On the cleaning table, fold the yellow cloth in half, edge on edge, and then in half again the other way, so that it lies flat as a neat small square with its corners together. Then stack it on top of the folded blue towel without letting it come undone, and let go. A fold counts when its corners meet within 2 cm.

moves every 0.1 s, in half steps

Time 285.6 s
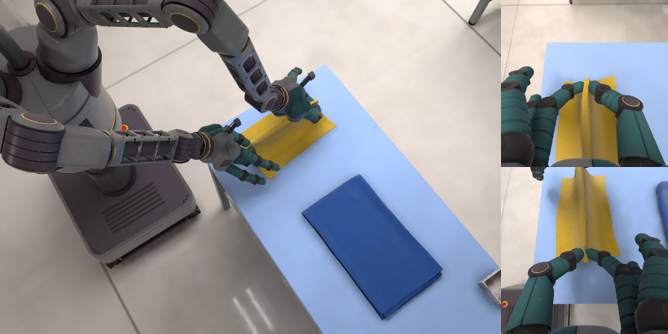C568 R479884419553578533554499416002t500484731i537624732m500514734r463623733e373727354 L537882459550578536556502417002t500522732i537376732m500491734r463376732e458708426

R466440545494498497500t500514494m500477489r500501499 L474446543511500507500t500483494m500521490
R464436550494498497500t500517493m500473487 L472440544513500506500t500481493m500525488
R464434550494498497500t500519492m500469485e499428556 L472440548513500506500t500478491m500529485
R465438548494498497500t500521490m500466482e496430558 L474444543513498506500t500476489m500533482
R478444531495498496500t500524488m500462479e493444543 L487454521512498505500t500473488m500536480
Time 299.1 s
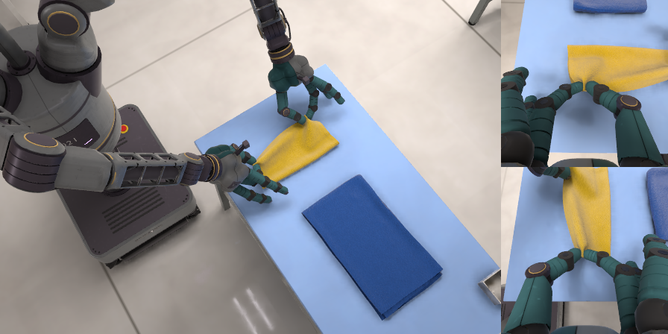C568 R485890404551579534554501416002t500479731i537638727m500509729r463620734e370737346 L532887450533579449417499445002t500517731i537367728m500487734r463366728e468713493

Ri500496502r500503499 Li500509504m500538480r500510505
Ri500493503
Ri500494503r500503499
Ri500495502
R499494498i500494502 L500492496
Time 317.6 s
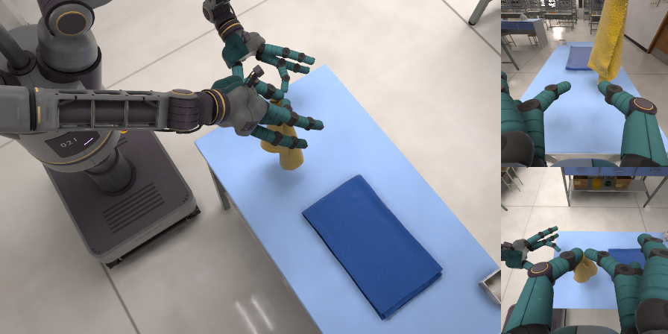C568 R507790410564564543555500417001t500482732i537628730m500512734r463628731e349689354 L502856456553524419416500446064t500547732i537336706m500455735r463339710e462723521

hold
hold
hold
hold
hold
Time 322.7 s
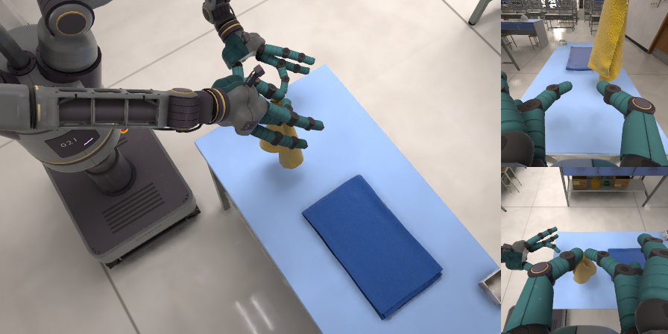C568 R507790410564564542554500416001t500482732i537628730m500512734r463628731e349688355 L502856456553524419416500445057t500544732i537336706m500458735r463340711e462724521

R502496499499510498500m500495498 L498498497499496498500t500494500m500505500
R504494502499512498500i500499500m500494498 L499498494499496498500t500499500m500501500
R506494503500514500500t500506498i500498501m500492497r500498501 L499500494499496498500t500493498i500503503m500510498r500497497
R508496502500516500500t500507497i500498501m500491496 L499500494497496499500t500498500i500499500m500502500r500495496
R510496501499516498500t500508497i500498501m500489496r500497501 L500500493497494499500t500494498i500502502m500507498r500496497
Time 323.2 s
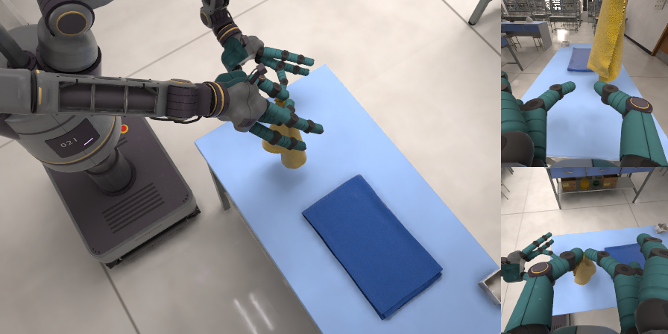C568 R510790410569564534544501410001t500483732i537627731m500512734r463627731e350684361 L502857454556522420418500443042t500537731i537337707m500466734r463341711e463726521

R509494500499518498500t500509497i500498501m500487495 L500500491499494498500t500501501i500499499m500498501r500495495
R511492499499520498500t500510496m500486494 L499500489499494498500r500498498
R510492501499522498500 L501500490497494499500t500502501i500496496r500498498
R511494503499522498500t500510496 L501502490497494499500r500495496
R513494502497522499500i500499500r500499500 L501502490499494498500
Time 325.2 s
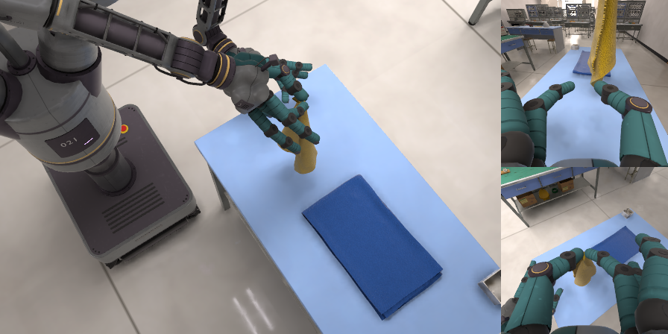C568 R520789409579562501501500400001t500483732i537624732m500513734r463624732e357672406 L505859448567518428427501432044t500538732i537339710m500465735r463336706e466735521

Ri500503499r500503499
Rt500505498i500503499r500503499
Rr500502499
Ri500501499r500501499
hold
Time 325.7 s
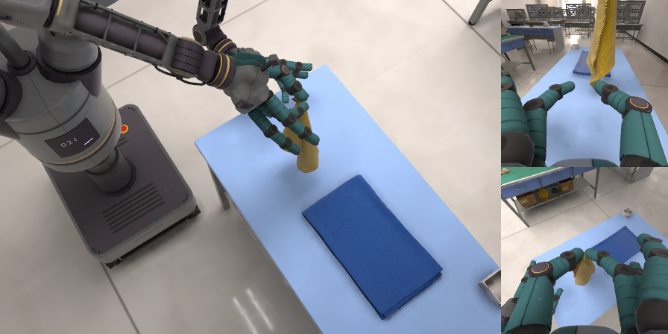C568 R520789409579562501501500400001t500483732i537627731m500513734r463628731e357672407 L505859448567518428427501432044t500538732i537339710m500465735r463336706e466735521

hold
hold
hold
hold
hold
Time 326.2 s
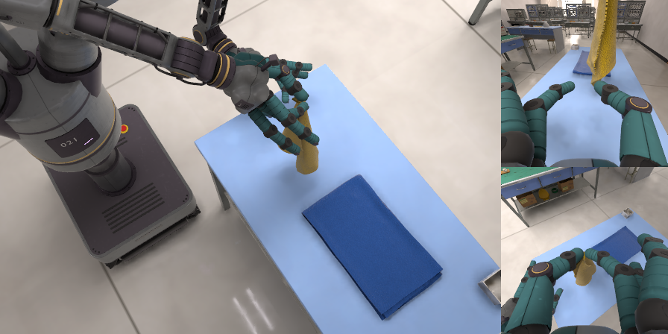C568 R520789409579562501501500400001t500483732i537628730m500513734r463628730e357672406 L505859448567518428427501432044t500538732i537339710m500465735r463336706e466735521

hold
hold
hold
hold
hold
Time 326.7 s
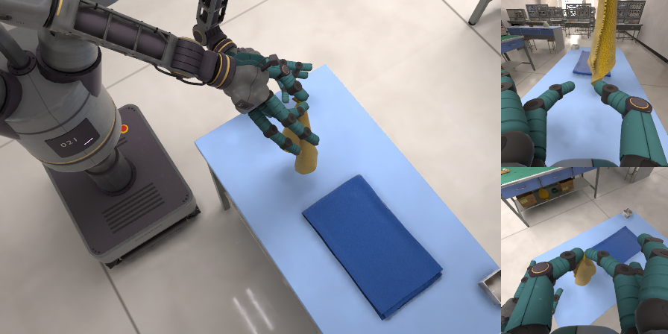C568 R520789409579562501501500400001t500483732i537628730m500513734r463628730e357672406 L505859448567518428427501432044t500538732i537339710m500465735r463336706e466735521

hold
hold
hold
hold
hold
hold
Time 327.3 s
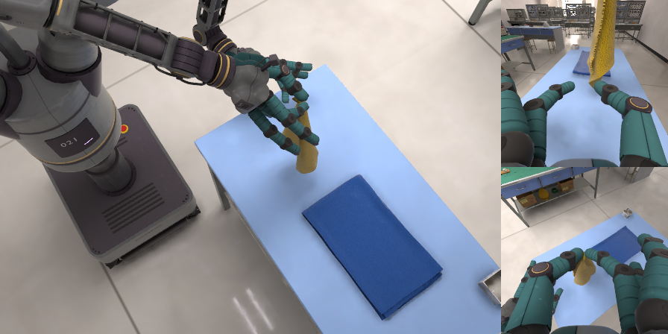C568 R520789409579562501501500400001t500483732i537628730m500513734r463628730e357672406 L505859448567518428427501432044t500538732i537339710m500465735r463336706e466735521

hold
hold
hold
hold
hold
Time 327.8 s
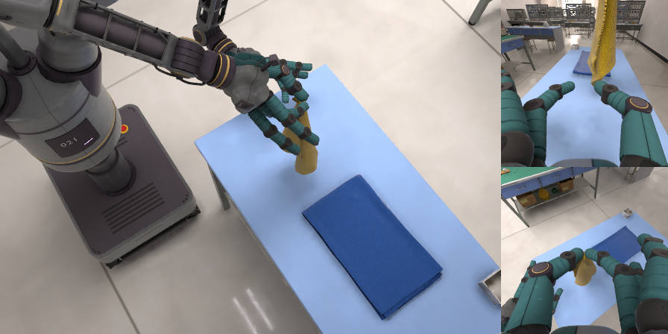C568 R520789409579562501501500400001t500483732i537628730m500513734r463628730e357672406 L505859448567518428427501432044t500538732i537339710m500465735r463336706e466735521

hold
hold
hold
hold
hold
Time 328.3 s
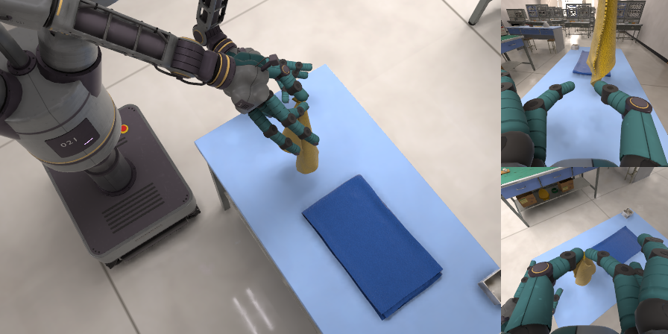C568 R520789409579562501501500400001t500483732i537628730m500513734r463628730e357672406 L505859448567518428427501432044t500538732i537339710m500465735r463336706e466735521

hold
hold
hold
hold
hold
hold
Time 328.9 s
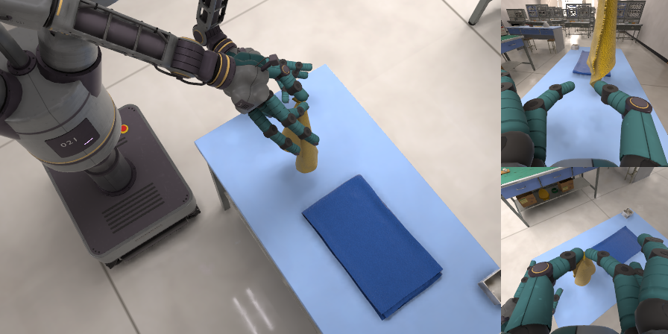C568 R520789409579562501501500400001t500483732i537628730m500513734r463628730e357672406 L505859448567518428427501432044t500538732i537339710m500465735r463336706e466735521

hold
hold
hold
hold
hold
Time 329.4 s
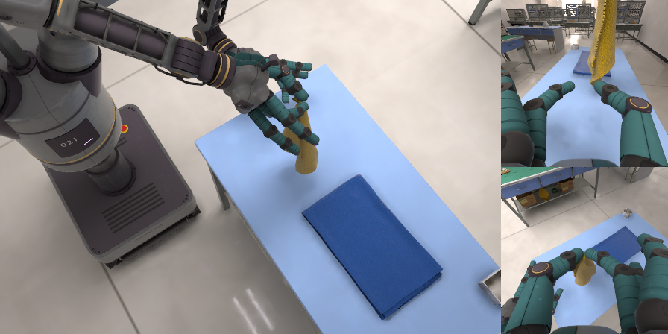C568 R520789409579562501501500400001t500483732i537628730m500513734r463628730e357672406 L505859448567518428427501432044t500538732i537339710m500465735r463336706e466735521

hold
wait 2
L507500489t500502500m500498500
L518502476t500505500m500495500
L527504466t500505500
L529506463
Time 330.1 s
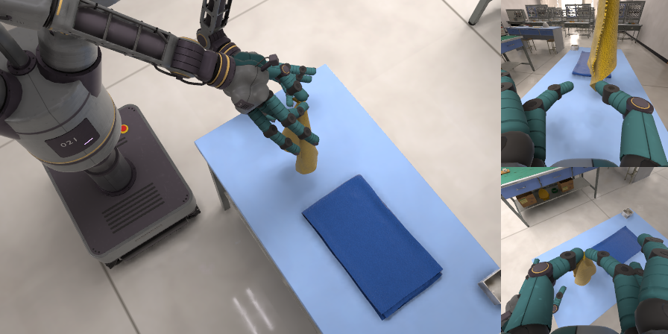C568 R520789409579562500501500400001t500483732i537628730m500513734r463628730e357672407 L509861443567518427426500432052t500541732i537339710m500461735r463336706e467736518

L531506462
L528504464500498500500
L520502470
L513498474
L509496479
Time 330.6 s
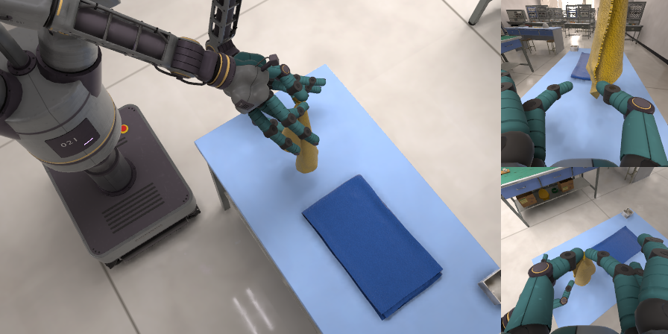C568 R520789409579562501501500400001t500483732i537628730m500513734r463628730e357672407 L516863434567517428427500432054t500543732i537339710m500460735r463336706e470738513

L503496482
L501496481
L498496480
L494496481
L493496483
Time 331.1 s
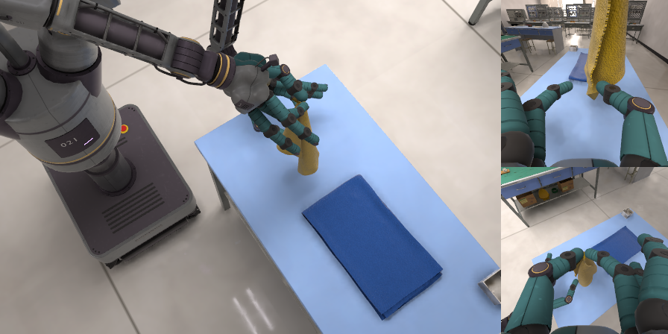C568 R520789409579562500501500400001t500483732i537628730m500513734r463628730e357672407 L517863429567517428427500432054t500543732i537339710m500460735r463336706e471739510

L493496483
L491494484
L490494483
L491496484
L491498484
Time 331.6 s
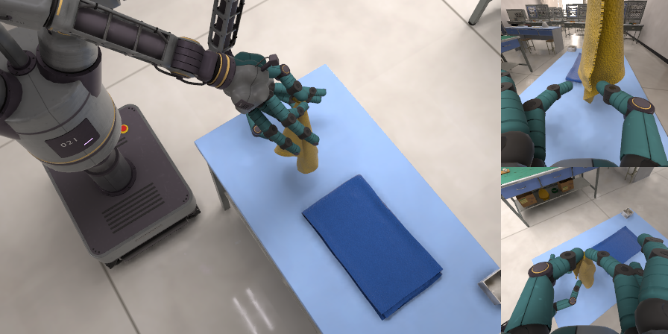C568 R520789409579562501501500400001t500483732i537628730m500513734r463628730e357672407 L516863424567517428427500432054t500543732i537339710m500460735r463336706e472739509

L492496486
L494496490
hold
hold
hold
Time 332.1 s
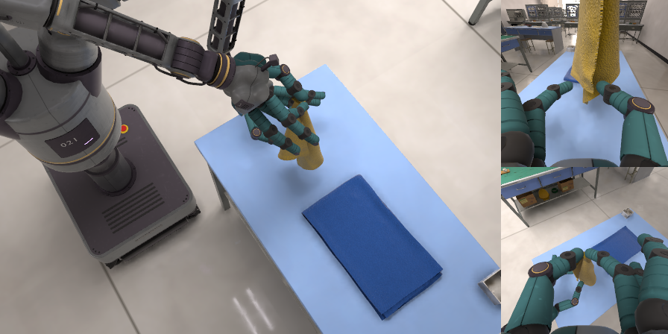C568 R520789409579562501501500400001t500483732i537628730m500513734r463628730e357672407 L515863422567517428427500432054t500543732i537339710m500460735r463336706e472740507

hold
hold
hold
hold
hold
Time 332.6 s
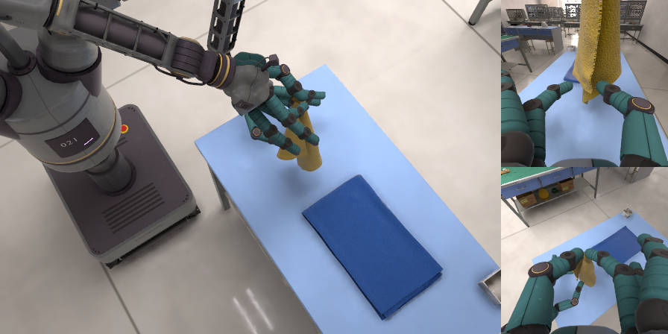C568 R520789409579562501501500400001t500483732i537628730m500513734r463628730e357672407 L515863422567517428427500432054t500543732i537339710m500460735r463336706e472740508

hold
hold
hold
hold
hold
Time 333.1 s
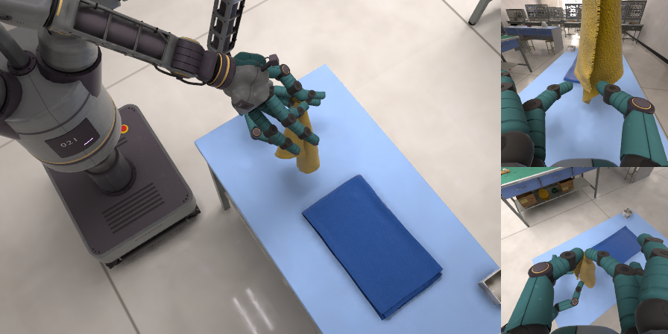C568 R520789409579562501501500400001t500483732i537628730m500513734r463628730e357672407 L515863422567517428427500432054t500543732i537339710m500460735r463336706e472740508

hold
hold
hold
hold
hold
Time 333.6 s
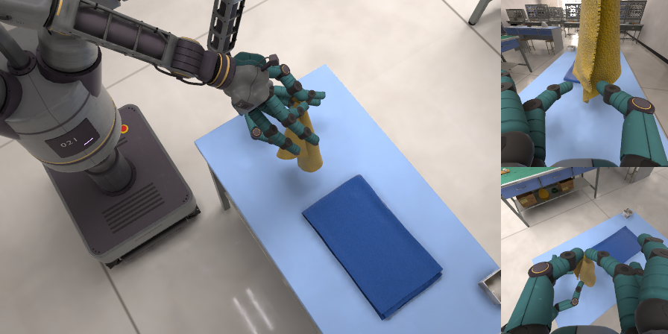C568 R520789409579562501501500400001t500483732i537628730m500513734r463628730e357672407 L515863422567517428427500432054t500543732i537339710m500460735r463336706e472740508

hold
hold
hold
hold
hold
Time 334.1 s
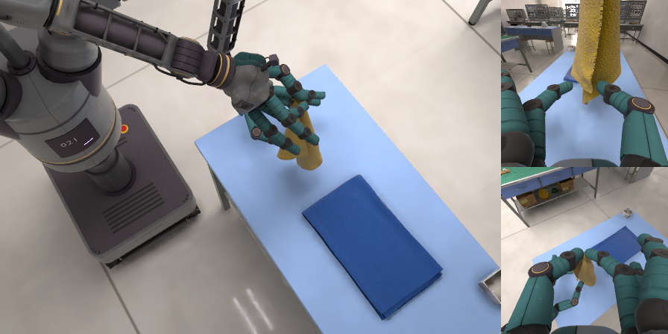C568 R520789409579562501501500400001t500483732i537628730m500513734r463628730e357672407 L515863422567517428427500432054t500543732i537339710m500460735r463336706e472740508

hold
hold
hold
hold
hold
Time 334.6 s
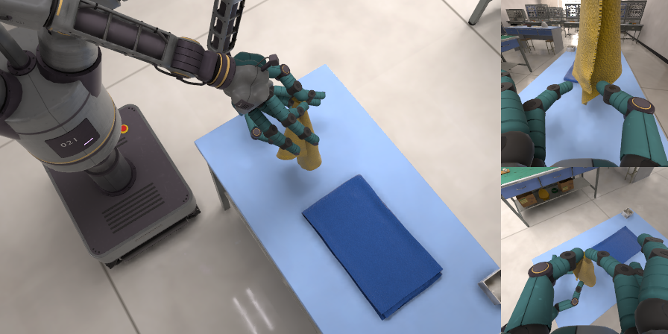C568 R520789409579562501501500400001t500483732i537628730m500513734r463628730e357672407 L515863422567517428427500432054t500543732i537339710m500460735r463336706e472740508

hold
hold
hold
hold
hold
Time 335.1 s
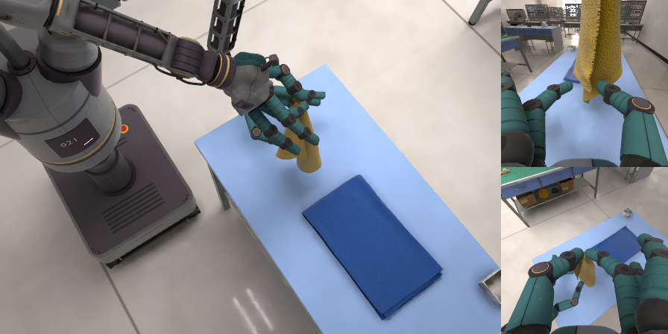C568 R520789409579562501501500400001t500483732i537628730m500513734r463628730e357672407 L515863422567517428427500432054t500543732i537339710m500460735r463336706e472740508

hold
hold
L497496499500494500500t500497500i500497497m500502500
L498496497500486500500t500497499m500504499r500501501
L499496494500484500500t500489497i500501500m500517496r500506505
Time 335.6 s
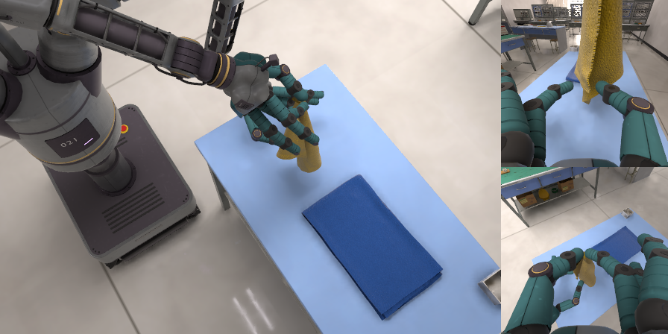C568 R520789409579562500501500400001t500483732i537628730m500513734r463628730e357672407 L515863421571518432431500427049t500540732i537341711m500463734r463336707e473741507

L499496494500482500500t500499500i500496496m500501500r500500499
L499496494499482498500t500491498i500497497m500511497r500504503
L497498495499482498500t500502501i500496496m500494502r500496497
L497498495500484500500t500502501i500496496
L498496497500486500500i500492493
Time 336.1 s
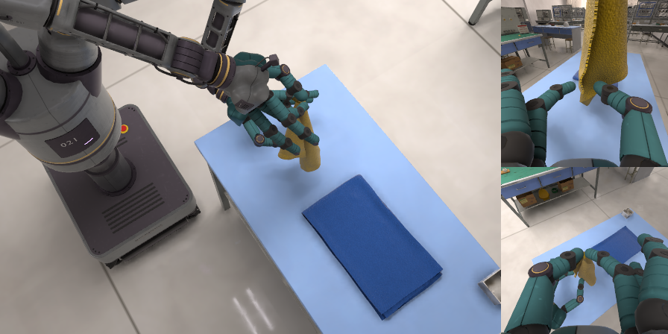C568 R520789409579562501501500400001t500483732i537628730m500513734r463628730e357672407 L516863420581518444443500418043t500537731i537346715m500466734r463335706e474746505

Li500490491
L497496499
hold
L497496499i500494494
Li500496496
hold
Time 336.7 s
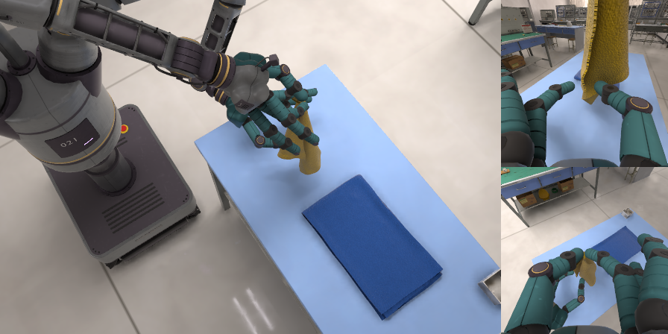C568 R520789409579562500501500400001t500483732i537628730m500513734r463628730e357672407 L516863420582518446445500416045t500538732i537342712m500465734r463336706e474748504

Li500496496
Li500496496
Li500496496
Li500496496
Li500496497
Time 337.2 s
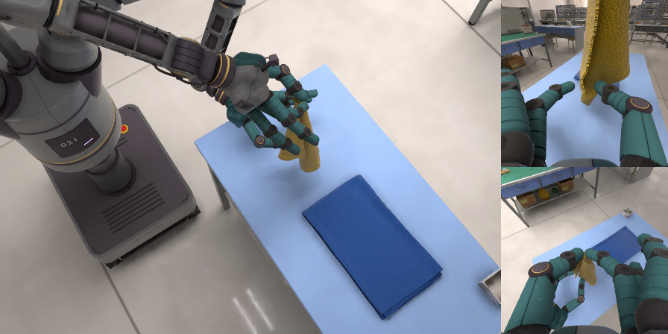C568 R520789409579562501501500400001t500483732i537628730m500513734r463628730e357672407 L516863420582518446445500416045t500538732i537346715m500465734r463336706e474748504

hold
hold
Li500494494
Li500494494
Li500494494
